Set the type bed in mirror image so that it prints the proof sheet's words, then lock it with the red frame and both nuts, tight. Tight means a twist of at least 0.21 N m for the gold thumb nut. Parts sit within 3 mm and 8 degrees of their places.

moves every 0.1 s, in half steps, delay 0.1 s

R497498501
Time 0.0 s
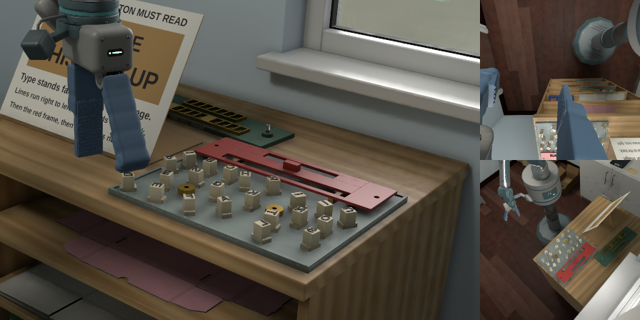C522 R465591460500600500442499581090e406453476

B504500500
B515501500
B530502500
B544503500
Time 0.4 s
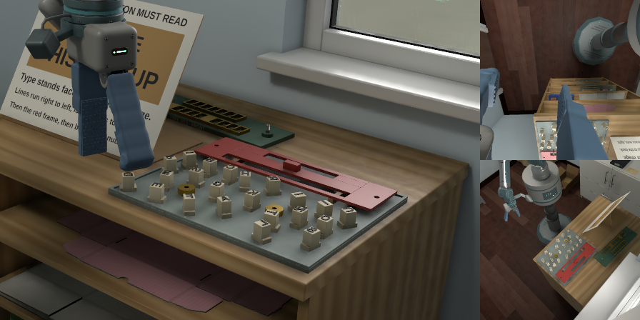C522 R469591463500600501442499582090e410453479

B555504500
B561504500
B563504500
B560504500
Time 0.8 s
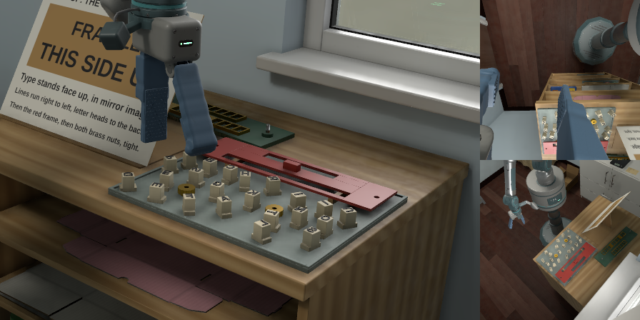C522 R488591478499600500442499581090e428453494

R495496498 B553504500
B542503500
B527502500
hold
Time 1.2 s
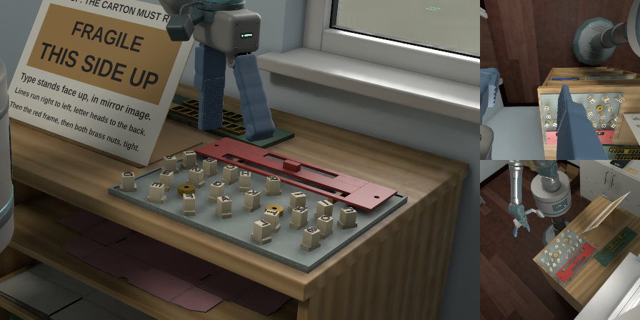C522 R502591490499600500442499581090e441453505

hold
hold
hold
hold
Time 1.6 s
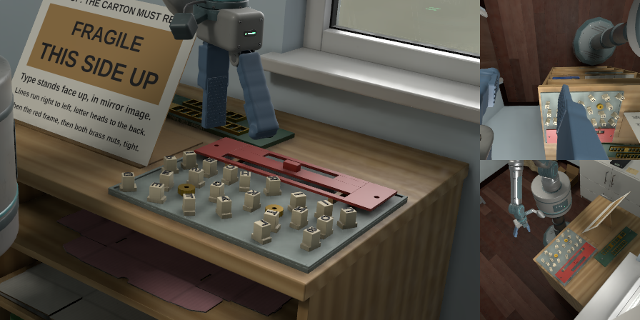C522 R501591489500600501442499582090e442453505

hold
hold
R499498502500498500500
R513500515500488500500
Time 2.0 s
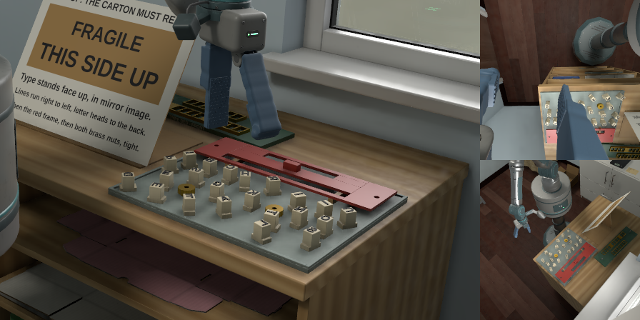C522 R501591490499600500442499581090e442453506

R531506529500474500460
R558518552500454500460
R579532568500436500460
R591550580500428500460
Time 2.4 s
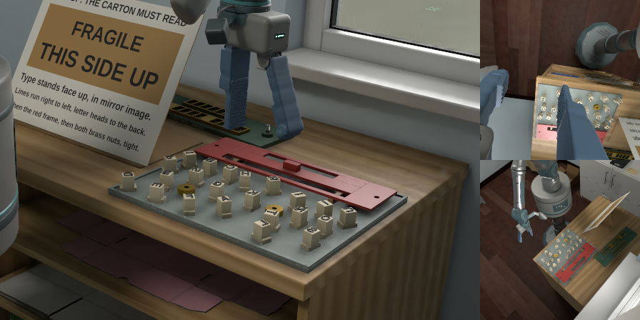C522 R514596501499600500417499556049e451458509

R591560580501426498471
R589570579501428498500
R587574576501430498500
R583580574501432498500
